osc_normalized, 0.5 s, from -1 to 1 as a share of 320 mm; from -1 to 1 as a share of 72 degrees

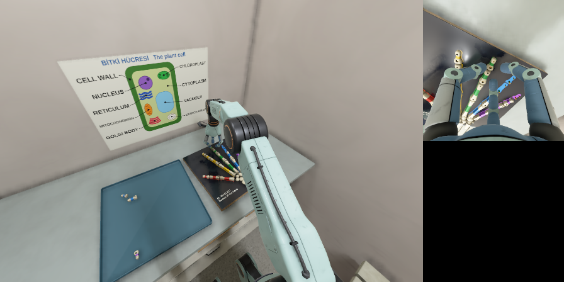R 620 -200 62, 4 -1 -100, 0 -100 1, 30, tips 0 -23 147, 20 11 147, -20 11 146. Base. Camera 53 165 646, 65 -41 -64, -53 -85 0

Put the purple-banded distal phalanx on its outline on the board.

[-0.019, 0.029, 0.032, 0.000, 0.000, 0.000, 0.57, 0.000, 0.000, 0.000, 0.000, 0.000, 0.000, 0.000, 0.000, 0.000, 0.000, 0.000, 0.000]
